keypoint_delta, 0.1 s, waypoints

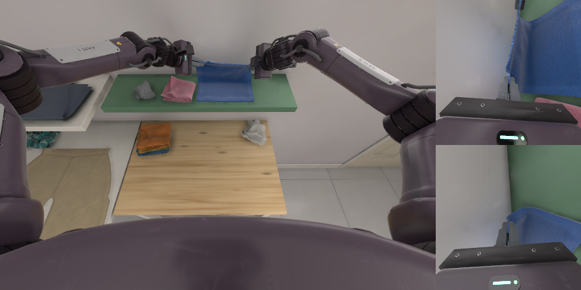R 142 396 628, -25 64 73, 0 75 -66, 3. L -74 391 646, 58 54 61, -1 75 -66, 3. Base. Head 0 58. Camera 837, 0 85 52, 100 0 0

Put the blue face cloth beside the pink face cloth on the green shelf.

R501516515499504497499497503 L500516515499498504499505498 B500501500 E499500
